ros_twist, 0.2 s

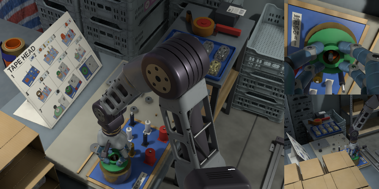R 652 -103 116, 0 0 -100, 96 26 0, 22, tips 19 -19 146, 18 19 146, -18 19 146, -18 -20 146. Base. Camera 232 489 1169, 32 -61 -72, -89 -46 0

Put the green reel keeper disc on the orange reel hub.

twist: {linear: {x: 0.001, y: -0.001, z: -0.021}, angular: {x: 0.00, y: 0.00, z: 0.00}}
gripper: {position: 0.007}
thumb: {thumb_x: 0.000, thumb_y: 0.000, thumb_z: 0.000}
index: {index_x: 0.000, index_y: 0.000, index_z: 0.000}
middle: {middle_x: 0.000, middle_y: 0.000, middle_z: 0.000}
ring: {ring_x: 0.000, ring_y: 0.000, ring_z: 0.000}
cmd_vel: {linear: {x: 0.000, y: 0.000}, angular: {z: 0.00}}
